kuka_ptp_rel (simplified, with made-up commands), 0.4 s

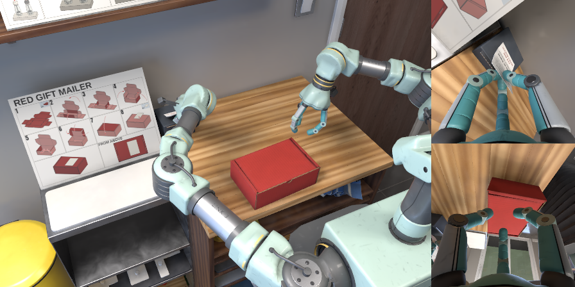R joints 104 33 -87 90 -101 104 43, 521 -104 163, -2 30 -95, -96 26 10, 42, tips 0 -29 147, 25 15 147, -25 15 147. L joints 97 28 -94 70 -138 72 33, 774 209 135, 71 3 -71, 71 3 71, 0, tips 0 7 146, 6 -4 146, -5 -4 145. Torso joints 286. Base. Camera -223 509 981, 66 -28 -69, -40 -92 -1

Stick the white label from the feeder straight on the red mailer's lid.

R: PTP_REL {A1 0.06, A2 0.10, A3 0.01, A4 0.11, A5 0.03, A6 0.06, A7 0.00}
R: GRIP(41.7)
L: PTP_REL {A1 -0.01, A2 -0.09, A3 0.03, A4 -0.21, A5 0.07, A6 -0.05, A7 -0.11}
L: GRIP(8.2)
